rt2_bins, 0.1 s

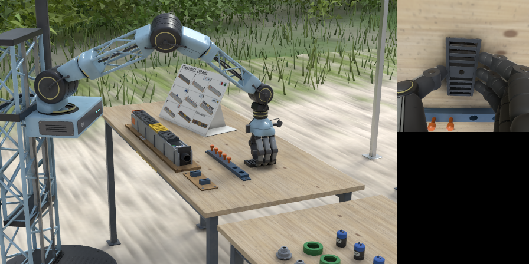R 865 128 24, 2 -2 -100, 52 -85 3, 51, tips 0 -40 176, 30 34 178, 0 34 178, -30 33 178. Base. Camera 989 -2410 925, -14 94 -30, 99 15 0

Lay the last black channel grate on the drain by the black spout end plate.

0 128 128 133 128 128 132 194 128 128 128 128 128 128 128 128 128 128 128 128 128 128 128
